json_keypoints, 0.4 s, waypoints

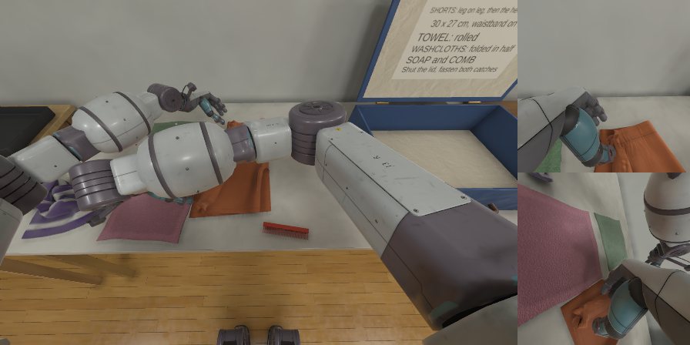R 496 231 97, 6 -58 -81, 91 37 -20, 53, tips 21 21 153, 30 95 155, 5 95 155. L 884 164 87, 0 -64 -77, -100 -6 5, 54, tips 21 -21 153, 30 -95 155, 6 -95 154. Base. Head 0 54. Camera 193 1 622, 58 0 -81, 0 -100 0
{"right": {"points": [488.3, 300.1, 194.4, 462.3, 217.2, 103.8, 528.7, 244.2, 89.5], "thumb": [21.4, 21.2, 153.3], "index": [30.0, 94.7, 154.9], "middle": [5.5, 94.7, 154.7]}, "left": {"points": [883.6, 240.6, 179.3, 847.1, 161.5, 88.8, 920.6, 165.9, 85.4], "thumb": [21.4, -21.0, 153.2], "index": [30.2, -94.8, 154.5], "middle": [5.6, -95.4, 154.5]}, "base": [0.0, 0.0, 0.000], "head": [0.001, 0.950]}

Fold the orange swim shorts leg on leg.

{"right": {"points": [509.5, 239.9, 294.7, 480.9, 177.8, 189.0, 548.8, 210.9, 178.6], "thumb": [21.2, 18.8, 153.3], "index": [30.0, 96.5, 154.9], "middle": [5.5, 97.5, 154.7]}, "left": {"points": [882.5, 241.1, 248.2, 840.7, 187.2, 142.2, 916.9, 178.4, 144.5], "thumb": [21.3, -18.5, 153.2], "index": [30.2, -96.6, 154.5], "middle": [5.6, -96.2, 154.5]}, "base": [-0.1, -0.1, 0.000], "head": [0.001, 0.952]}
